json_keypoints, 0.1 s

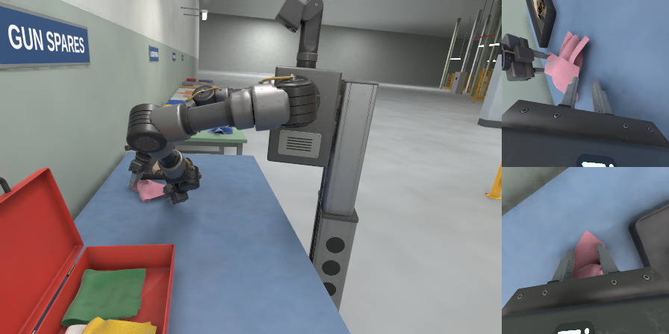R 728 -143 817, 34 0 -94, 1 -100 0, 42. L 528 -30 832, 60 -51 -62, -47 40 -78, 26. Base. Camera 70 1039 1351, 12 -94 -32, -99 -15 7
{"right": {"points": [686.4, -143.8, 929.9, 727.4, -112.2, 817.3, 727.9, -174.3, 817.2]}, "left": {"points": [456.4, 30.6, 906.4, 517.1, -21.2, 813.8, 539.0, -39.7, 850.1]}, "base": [0.0, 0.0, 0.000]}

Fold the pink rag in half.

{"right": {"points": [687.4, -144.4, 927.7, 728.4, -112.8, 815.1, 728.9, -174.9, 814.9]}, "left": {"points": [456.4, 30.4, 906.6, 517.1, -21.4, 814.0, 539.0, -40.0, 850.3]}}
